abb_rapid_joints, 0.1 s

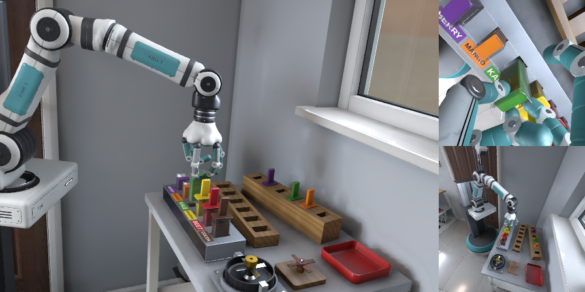R joints -4 17 93 -2 72 67, 585 29 146, -3 -4 -100, 47 -89 2, 25, tips 0 -17 147, 62 -20 147, 13 18 148, -12 18 147, 20 7 93. Torso joints 509. Base. Camera 690 -1032 559, -5 95 -30, 99 7 8
MoveAbsJ [-4.1,17.0,93.4,-2.2,71.7,67.1], vmax, fine, tool0;
g_MoveTo 24.6;
Set_thumb [0.0,-17.3,146.7];
Set_index [61.7,-20.0,146.8];
Set_middle [12.7,17.7,147.6];
Set_ring [-12.4,17.9,147.4];
Set_little [19.9,6.5,93.2];
Set_torso [508.6];
Set_base [0.0,0.0,0.0];

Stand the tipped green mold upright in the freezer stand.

MoveAbsJ [-4.2,16.9,94.5,-2.7,70.1,67.5], vmax, fine, tool0;
g_MoveTo 9.7;
Set_thumb [0.0,-6.9,141.1];
Set_index [62.1,-20.0,146.8];
Set_middle [8.8,10.1,143.8];
Set_ring [-8.2,10.2,143.6];
Set_little [20.2,6.4,94.0];
Set_base [-0.1,0.1,0.0];
